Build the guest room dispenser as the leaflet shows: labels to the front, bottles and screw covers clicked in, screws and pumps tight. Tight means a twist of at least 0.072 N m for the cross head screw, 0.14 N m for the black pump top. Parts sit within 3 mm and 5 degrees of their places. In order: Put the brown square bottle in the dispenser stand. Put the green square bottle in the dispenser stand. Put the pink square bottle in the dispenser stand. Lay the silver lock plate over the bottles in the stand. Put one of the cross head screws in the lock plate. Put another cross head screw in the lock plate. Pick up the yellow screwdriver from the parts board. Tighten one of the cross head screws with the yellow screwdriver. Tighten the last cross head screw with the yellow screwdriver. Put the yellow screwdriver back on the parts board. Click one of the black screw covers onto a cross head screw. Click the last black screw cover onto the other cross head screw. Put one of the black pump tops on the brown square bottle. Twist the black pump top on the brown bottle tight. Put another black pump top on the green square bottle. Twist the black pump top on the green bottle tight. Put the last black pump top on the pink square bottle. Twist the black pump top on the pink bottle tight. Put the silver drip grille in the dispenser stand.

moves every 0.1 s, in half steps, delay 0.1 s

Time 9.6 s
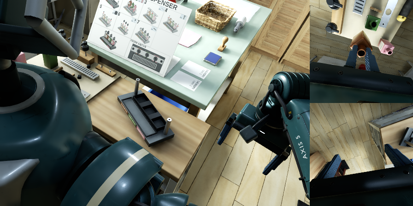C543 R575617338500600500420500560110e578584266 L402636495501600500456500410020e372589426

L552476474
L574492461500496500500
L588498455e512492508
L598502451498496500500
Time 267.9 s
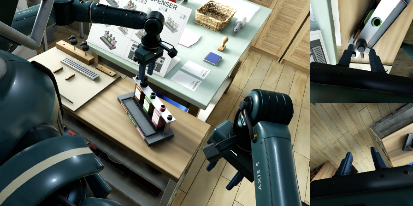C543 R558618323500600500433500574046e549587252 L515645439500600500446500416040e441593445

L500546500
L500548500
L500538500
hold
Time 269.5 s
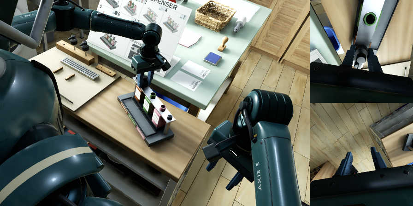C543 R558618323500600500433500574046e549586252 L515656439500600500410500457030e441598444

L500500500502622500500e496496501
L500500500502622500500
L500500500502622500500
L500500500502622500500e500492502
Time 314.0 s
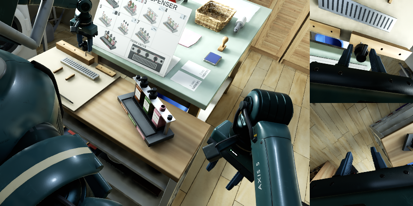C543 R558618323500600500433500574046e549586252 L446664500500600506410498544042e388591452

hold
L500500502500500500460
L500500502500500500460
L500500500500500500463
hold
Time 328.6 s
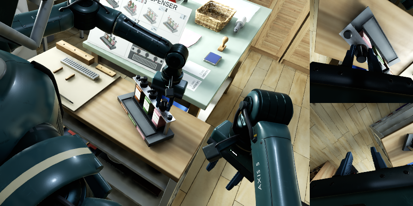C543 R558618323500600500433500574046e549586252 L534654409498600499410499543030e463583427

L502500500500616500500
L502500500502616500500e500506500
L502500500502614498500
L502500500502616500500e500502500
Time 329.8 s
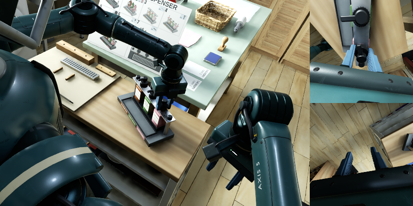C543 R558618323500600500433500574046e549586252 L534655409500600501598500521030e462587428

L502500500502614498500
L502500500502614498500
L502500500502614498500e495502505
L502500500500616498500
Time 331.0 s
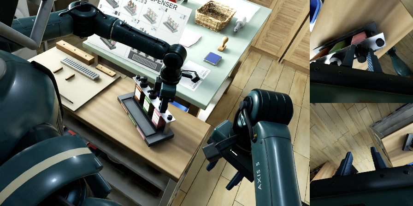C543 R558618323500600500433500574046e549586252 L534655409501600499491499400030e461591429

hold
L500500502
hold
L500490500
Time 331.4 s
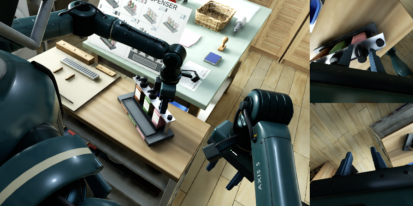C543 R558618323500600500433500574046e549586252 L534655409502600499491499400040e461591430

L500470498
L500454500e502468498
L498452500e502466498
L500462500500474502500
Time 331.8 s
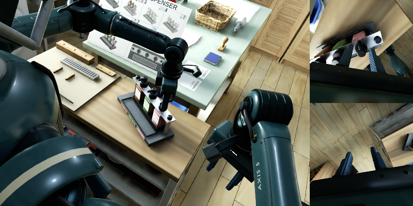C543 R558618323500600500433500574046e549587252 L534648409502600499491499400040e461587430

L500480500500426500500
L500496500498390500500
L500500500498380500500e502492498
L500502500498376500500
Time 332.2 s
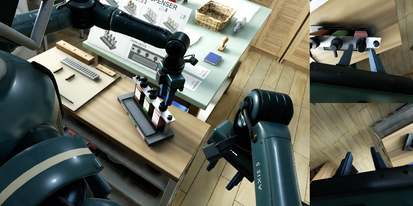C543 R558618323500600500433500574046e549586252 L534644409502600500555499416040e460584429

L500500500500378500500
L498500500500378500500e505490495
L500500500498378500500
L500500500498378500500e505486493
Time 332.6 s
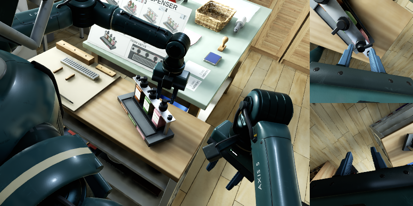C543 R558618323500600500433500574046e549586252 L534644409501600502599499489040e461582428

L500500500498378500500
L500500500500378500500
L500500498498376500500e505496495
L500500500498378500500
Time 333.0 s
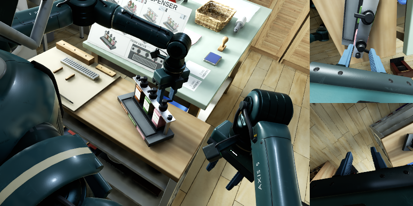C543 R558618323500600500433500574046e549586252 L534644409500600502579499561040e461581428

L500500500498378500500e503486493
L500502500500378500500
L500500500500376500500
L500500500498378500500e501490496
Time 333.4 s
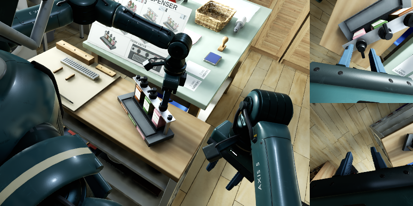C543 R558618323500600500433500574046e549586252 L534645409499600501504499600040e462579426

L500500502498376500500
L500510500498404500500
L500532500500450500500
L500546500
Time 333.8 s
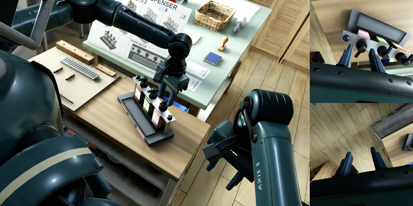C543 R558618323500600500433500574046e549586252 L534646409498600499434499575040e462577426

L500548500
L500536500
L500518500
L500504500500500500460
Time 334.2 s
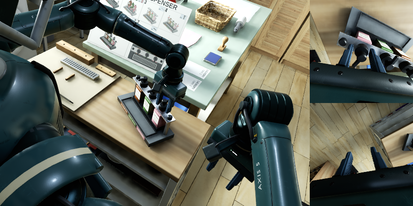C543 R558618323500600500433500574046e549586252 L534655409498600500433499574040e463582426

L500500500
hold
hold
L502500500500528500500e500496498
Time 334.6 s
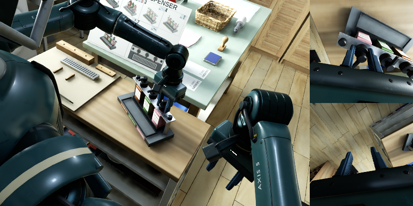C543 R558618323500600500433500574046e549586252 L534655409498600500433499574030e463583426

L502500500500574500500
L500500500500610500500
L500500500500620500500e498506502
L500500500502622500500
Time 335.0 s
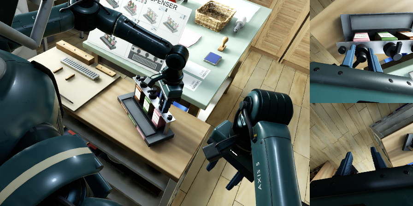C543 R558618323500600500433500574046e549586252 L534655409498600500482499598030e463584426

L500500500502624500500
L500500500502626500500e497506505
L500500500502624500500
L500500500502622498500e499502504
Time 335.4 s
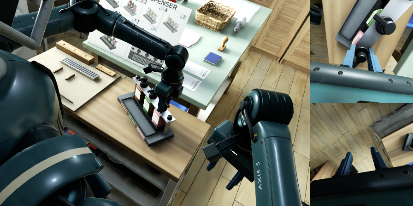C543 R558618323500600500433500574046e549586252 L534655409499600501565500576030e463585427

L500500500502622498500
L500500500502624498500
L500500502502624498500e495506507
L502500502502624498500
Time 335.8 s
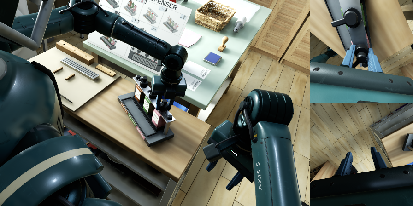C543 R558618323500600500433500574046e549587252 L534655409500600501600500499030e462587428

L502500502502624498500
L502500502502624498500e495504505
L502500502502624498500
L502500502502624498500
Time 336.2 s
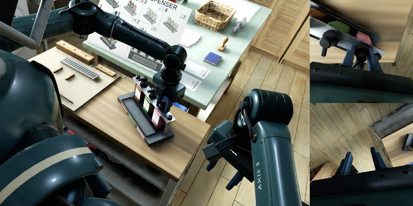C543 R558618323500600500433500574046e549586252 L534655409501600500562500422030e462588429

L502500502500624498500e498502502
L502500502500598498500
L502500500500550498500
L502500500500514498500
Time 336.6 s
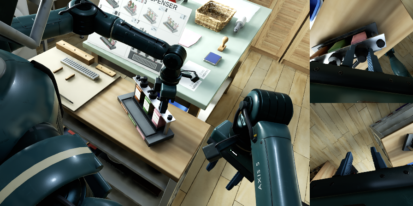C543 R558618323500600500433500574046e549586252 L534655409501600499492499400030e461589429

hold
hold
L502500502500498500510
hold
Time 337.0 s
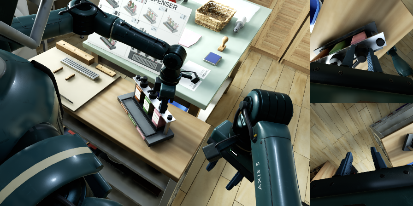C543 R558618323500600500433500574046e549586252 L534655409501600499489499401030e461589429

hold
L500500498500500498500
L500488498
L500470500
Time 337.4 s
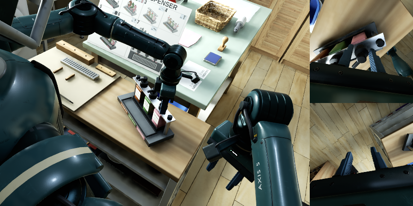C543 R558618323500600500433500574046e549586252 L534655409502600499489499401040e461589429

L500454500
L500450500
L498462500500476502500
L500482500500430500500e500484498
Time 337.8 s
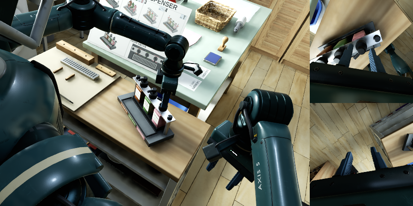C543 R558618323500600500433500574046e549586252 L534646409502600499491499400040e461585429

L500496500498396500500e500488498
L500500500498386500500
L500500500498384500500
L500502500500384500500e501488496
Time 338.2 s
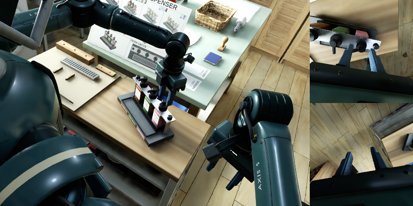C543 R558618323500600500433500574046e549586252 L534645409502600500559499419040e460583429

L500502500500384500500
L500500500500384500500
L500500500498384500500e501492496
L500500500498384500500
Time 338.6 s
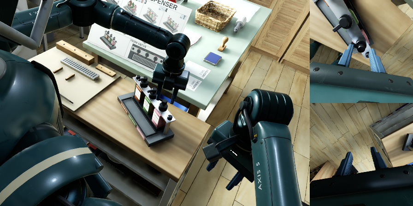C543 R558618323500600500433500574046e549586252 L534645409501600502599499489040e461581428

L500498500498384500500e505488493
L500500498498384500500
L500500500500384500500e503488493
L500500500500386500500
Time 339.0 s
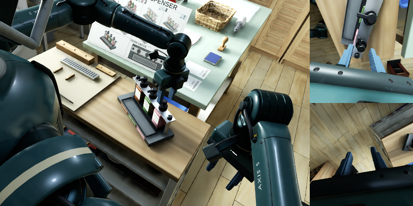C543 R558618323500600500433500574046e549586252 L534645409500600501575499566040e462579427

L500498500500384500500
L500500500498384500500e503490493
L500502500498382500500
L500500500498384500500
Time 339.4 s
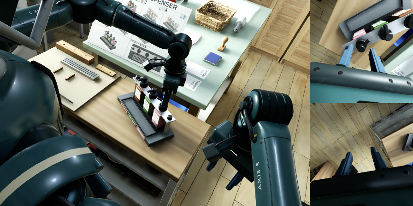C543 R558618323500600500433500574046e549586252 L534645409498600501502499600040e462577426

L500500500498384500500e501488496
L500500500500386500500
L500500500500384500500
L500500500500384500500e499486496
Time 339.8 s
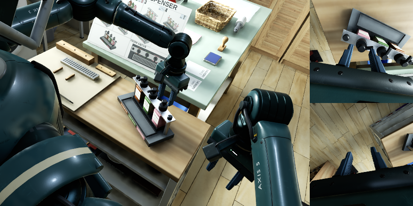C543 R558618323500600500433500574046e549586252 L534645409498600500427499569040e463575425

L500500500500384500500
L500500498498384500500e500480492
L500500500498386498500
L500498502500384500500
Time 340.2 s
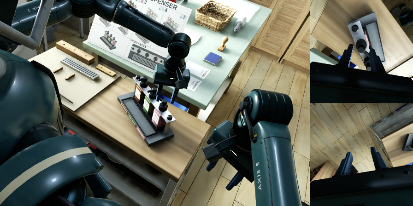C543 R558618323500600500433500574046e549586252 L534645409499600498400499493040e463572424

L500500500500382500500e498482492
L500500500500384500500
L500512500498408500500
L500532500498454500500
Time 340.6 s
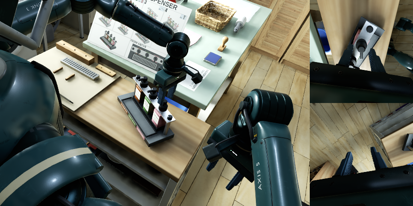C543 R558618323500600500433500574046e549586252 L534645409501600499437499422040e462569422

L500548500500486500500e508518498
L500550500e509518496
L500536500
L500516500
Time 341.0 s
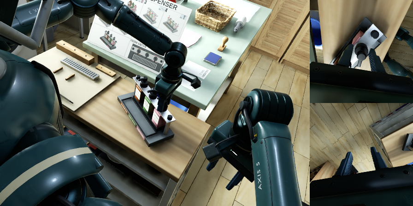C543 R558618323500600500433500574046e549586252 L534654409500600499448499415040e464571422

L500504500500502500460
hold
hold
hold
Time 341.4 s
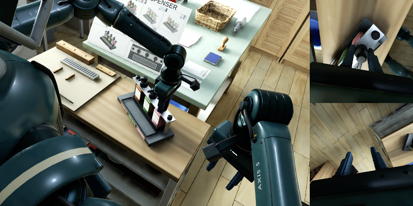C543 R558618323500600500433500574046e549586252 L534655409501600499447499415030e464573422

L500500500500524500500
L500500500500570500500
L502500500500604500500e498518509
L502500500500616500500
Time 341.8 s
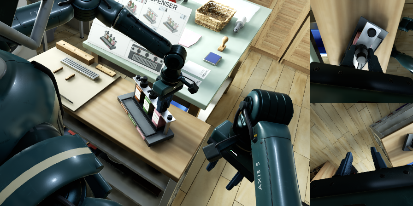C543 R558618323500600500433500574046e549586252 L534655409500600498417499444030e464575423

L502500500500618498500e499514506
L502500500500616498500
L502500500502618500500
L502500500502616498500e499512504
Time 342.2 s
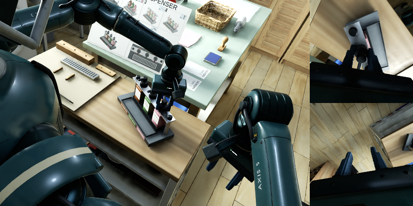C543 R558618323500600500433500574046e549586252 L534655409499600498401499514030e464577424

L502500500500618498500
L502500500500618500500
L502500500500618500500e500510502
L502500500502618498500
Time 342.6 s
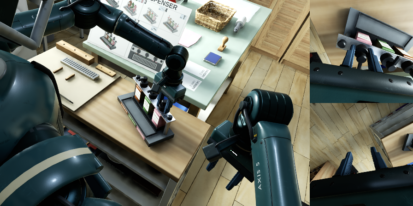C543 R558618323500600500433500574046e549586252 L534656409498600500454499589030e464581425

L502500500502618498500
L502500500500618500500e496506503
L502500500502616500500
L502500500502616498500
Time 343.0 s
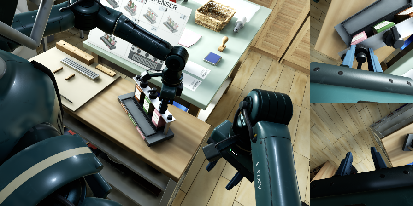C543 R558618323500600500433500574046e549586252 L534656409498600501525500597030e464583426

L502500500502618500500e495506505
L502500500502618500500
L502500500502620498500
L502500500502618498500e493504507
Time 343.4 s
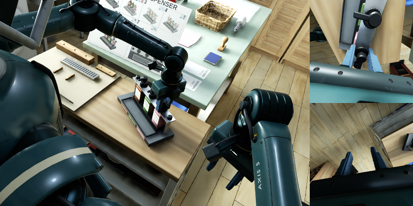C543 R558618323500600500433500574046e549586252 L534656409499600502589500546030e463584427

L502498500502618498500
L502500500502618498500
L502498500502618498500e493508507
L502498500500616498500
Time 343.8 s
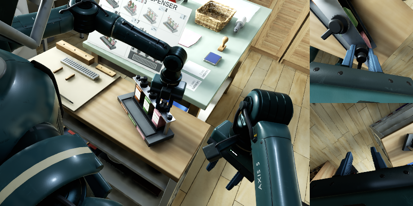C543 R558618323500600500433500574046e549586252 L534656409500600501593500464030e462586428

L502498500500618498500e495502505
L500498500500616498500
L500498500500594498500
L500500500500550500500
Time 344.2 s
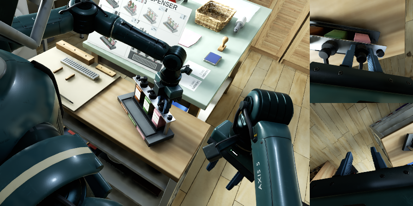C543 R558618323500600500433500574046e549586252 L534656409501600500538499407030e462587429

hold
hold
L500500500
L500500500500502498512
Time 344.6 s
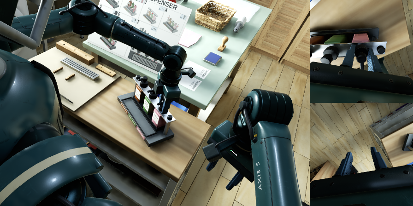C543 R558618323500600500433500574046e549586252 L534656409501600500527499404030e461588429

hold
L500500500500502500500
hold
hold
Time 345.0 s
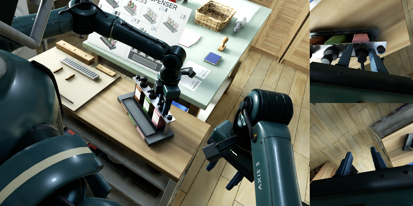C543 R558618323500600500433500574046e549586252 L534656409502600500526499403042e461588429

hold
L500494500
L500484500
L498466500500498500500
L495454503500494500514e493468504
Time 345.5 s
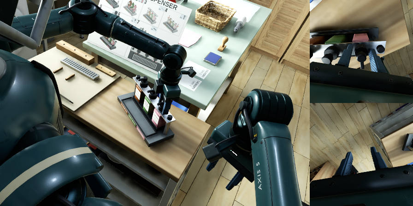C543 R558618323500600500433500574046e549586252 L534654409502600500525499403042e461588429

L486450511502480498500
L476454521503464495500
L460466535503442493500
L448482545504424491500
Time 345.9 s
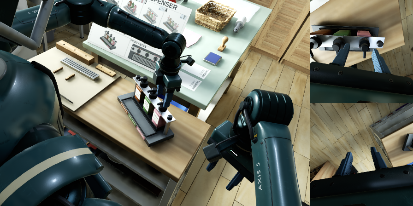C543 R558618323500600500433500574046e549586252 L531645411503600501539500408056e457581432

L439494551508412490500e439472541
L435498554509408492500e443468532
L431498555509406496500
L431500555512406498500
